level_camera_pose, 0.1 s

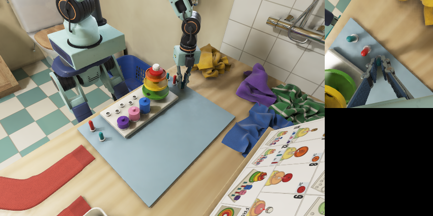R 117 593 700, 0 100 1, 97 0 24, 13. Base. Camera 634, 3 74 68, 100 -4 0
R529648425500600501597500524013 B500500500

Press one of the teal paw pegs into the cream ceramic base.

R529648425500600501597500524000
